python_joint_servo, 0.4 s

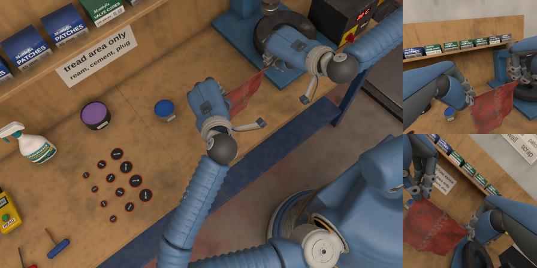R joints 143 23 85 116 78 87 -95, 564 -3 1186, 43 -10 -90, 90 12 42, 0, tips 20 64 198, 37 76 198, 7 80 198, -22 81 194. L joints 115 69 109 127 -96 -67 68, 565 218 1174, 31 -45 -84, -93 5 -37, 0, tips 26 -63 199, 38 -84 201, 7 -83 198, -22 -81 194. Torso joints 62. Camera 55 566 2170, 40 -19 -90, -60 -80 -9
right.servo_j([2.491, 0.404, 1.488, 2.031, 1.362, 1.515, -1.659])
right.gripper.move(0.000)
right.move_thumb(0.020, 0.064, 0.198)
right.move_index(0.037, 0.076, 0.198)
right.move_middle(0.007, 0.080, 0.198)
right.move_ring(-0.022, 0.081, 0.194)
left.servo_j([2.011, 1.208, 1.903, 2.224, -1.670, -1.166, 1.186])
left.gripper.move(0.000)
left.move_thumb(0.026, -0.063, 0.199)
left.move_index(0.038, -0.084, 0.201)
left.move_middle(0.007, -0.083, 0.198)
left.move_ring(-0.022, -0.081, 0.194)
torso.move(0.062)

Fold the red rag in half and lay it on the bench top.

right.servo_j([2.468, 0.445, 1.508, 2.072, 1.352, 1.494, -1.587])
right.move_thumb(0.029, 0.089, 0.189)
right.move_index(0.036, 0.066, 0.194)
right.move_middle(0.008, 0.075, 0.197)
left.servo_j([2.036, 1.216, 1.903, 2.258, -1.717, -1.203, 1.197])
left.move_thumb(0.029, -0.090, 0.189)
left.move_index(0.036, -0.066, 0.194)
left.move_middle(0.007, -0.079, 0.196)
